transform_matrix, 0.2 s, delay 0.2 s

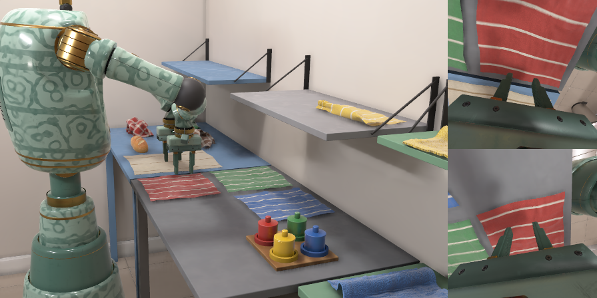R 389 -60 873, -2 2 -100, -100 8 2, 42. L 404 111 870, 0 -1 -100, -100 6 0, 41. Base. Camera -147 -1671 1408, 38 89 -26, 92 -39 1
right matrix: -0.082 -0.996 -0.020 0.389 -0.997 0.082 0.016 -0.060 -0.014 0.021 -1.000 0.873; gripper: 0.042
left matrix: -0.063 -0.998 0.003 0.404 -0.998 0.063 -0.008 0.111 0.008 -0.003 -1.000 0.870; gripper: 0.041
base: 0.000 0.000 0.000

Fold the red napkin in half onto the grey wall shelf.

right matrix: -0.082 -0.997 -0.016 0.390 -0.997 0.081 0.018 -0.060 -0.017 0.017 -1.000 0.845
left matrix: -0.062 -0.998 0.004 0.404 -0.998 0.062 -0.008 0.110 0.008 -0.004 -1.000 0.843
